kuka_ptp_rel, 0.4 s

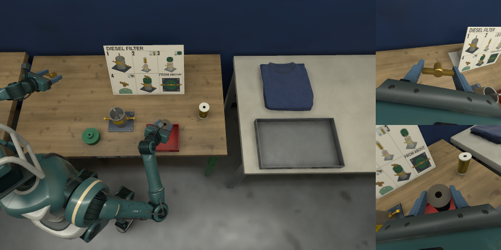R joints 16 42 -8 126 -152 78 27, 517 -293 179, 81 3 -58, 4 -100 1, 55. L joints 97 78 -85 132 -129 66 62, 493 293 288, 82 0 -57, 0 -100 0, 68. Torso joints 399. Base. Camera 105 -597 1405, 34 15 -93, 41 -91 0

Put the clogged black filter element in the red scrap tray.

R: PTP_REL {A1 -6.19, A2 -1.39, A3 -0.88, A4 -2.41, A5 -4.42, A6 -7.39, A7 -0.38}
R: GRIP(44.7)
L: GRIP(58.4)
